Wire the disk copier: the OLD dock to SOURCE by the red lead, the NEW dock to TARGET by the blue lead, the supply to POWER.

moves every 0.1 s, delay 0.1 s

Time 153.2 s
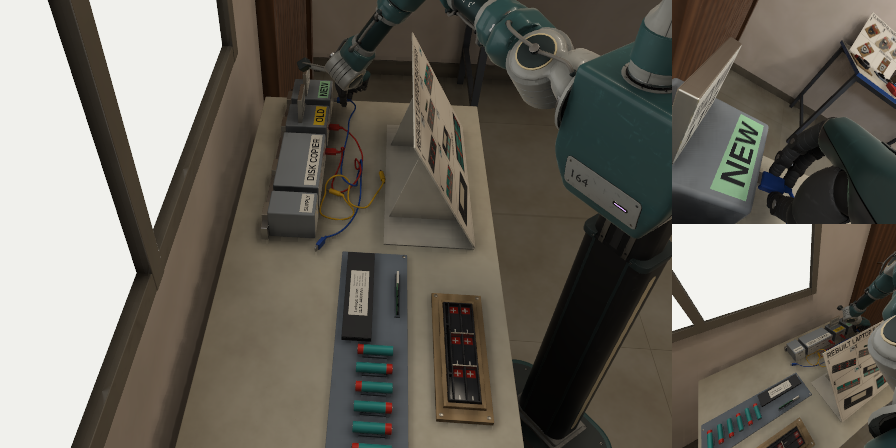C545 R504741605496598517523484596010t515535624i524561625m506559625r490542556l478542551e545631551

R498500498
R498500499
R497499499
R496499498500503500500
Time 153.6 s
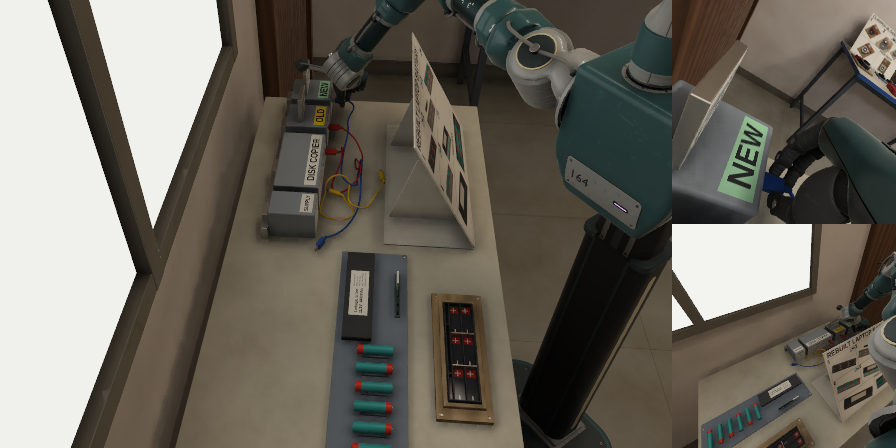C545 R503741605496598517523484596010t514535624i524561625m506559625r490542556l478542551e545632551

R495499498500505500500
R494499498500507500500
R493499498500507500500
R492499497500507500500
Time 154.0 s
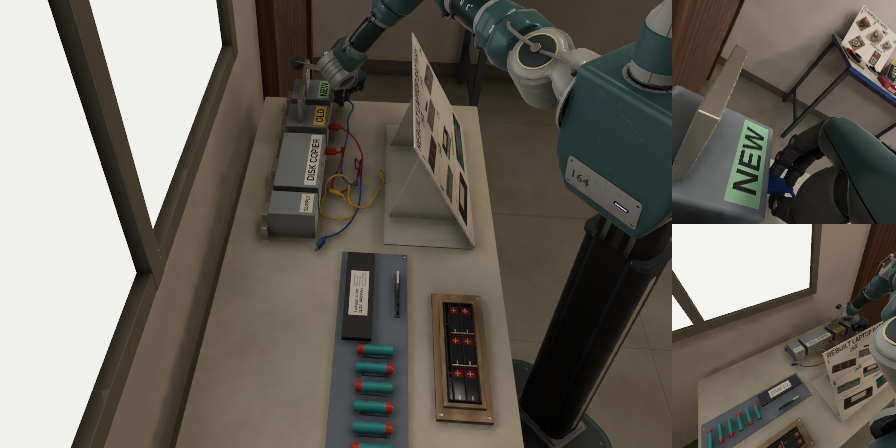C545 R502741605498598517530484594010t513535624i524560625m505560625r490542556l478542551e543633550

R491499497500506501500
R492500497500504501500
hold
hold
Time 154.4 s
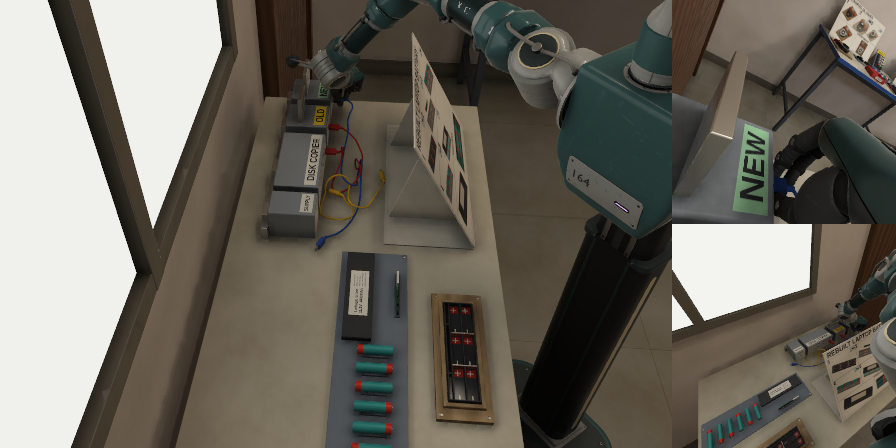C545 R501741605500598518537484591009t511536623i524560625m505561625r490542556l478542551e541635549

hold
hold
R491499497500503501500
R488499497500507501500
R485499496500508501500
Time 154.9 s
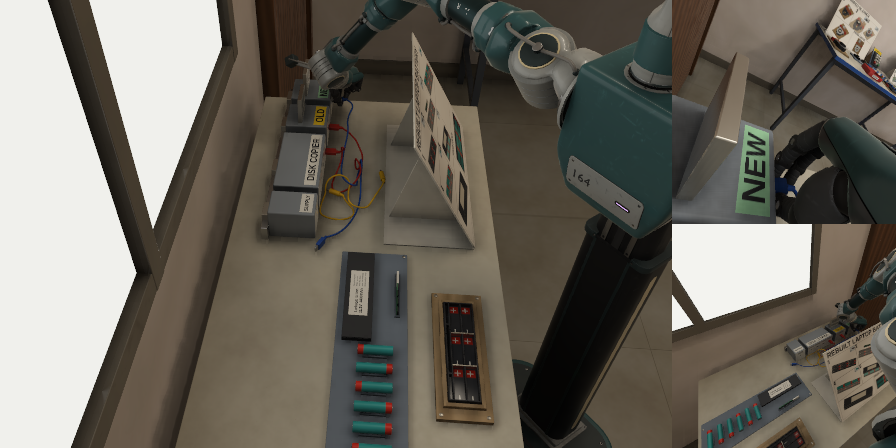C545 R500741605501598518542483589009t509537623i524560625m505562626r490542556l478542551e539637548

R483500496500506502500
R485500496499503502500
R489500496499499502500
R494500497499493501500
